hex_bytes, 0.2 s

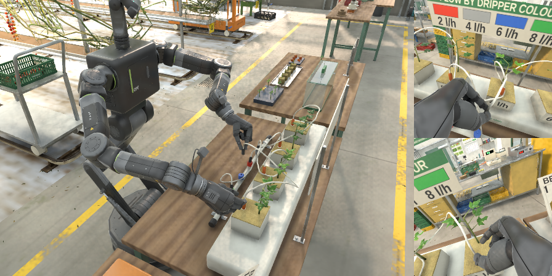R 93 710 718, 62 59 52, 60 6 -80, 11, tips 15 28 124, 15 65 125, 7 43 74, -10 40 65, -21 39 59. L 136 719 1009, 2 73 -68, -100 -2 -5, 0, tips 15 -36 125, 17 -53 126, 6 -44 68, -10 -42 61, -22 -40 55. Base. Camera 917, -1 56 83, 100 1 0

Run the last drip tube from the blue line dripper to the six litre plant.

8C67856B67D179B81BE2E8008008008008008007F480580780080080D80080080067B7F0954800800800FFF800800800800800800800800800800800800800800800800800800
